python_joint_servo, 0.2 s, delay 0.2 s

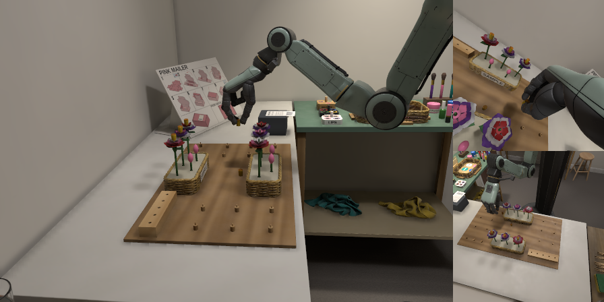R joints -16 16 111 8 -90 -11, 606 199 943, 2 0 -100, 87 50 2, 5, tips 20 44 148, 30 69 149, 8 68 149, -13 50 69. Torso joints 663. Base. Camera -197 1060 1261, 67 -66 -34, -72 -70 -4
arm.servo_j([-0.276, 0.271, 1.945, 0.145, -1.567, -0.195])
arm.gripper.move(0.005)
arm.move_thumb(0.020, 0.044, 0.148)
arm.move_index(0.030, 0.069, 0.149)
arm.move_middle(0.008, 0.068, 0.149)
arm.move_ring(-0.013, 0.050, 0.069)
torso.move(0.663)
base.move(0.000, 0.000, 0.000)

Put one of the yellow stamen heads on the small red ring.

arm.servo_j([-0.279, 0.203, 2.203, 0.149, -1.769, -0.164])
arm.gripper.move(0.000)
arm.move_thumb(0.020, 0.049, 0.147)
arm.move_index(0.030, 0.067, 0.149)
arm.move_middle(0.008, 0.065, 0.148)
arm.move_ring(-0.013, 0.050, 0.070)
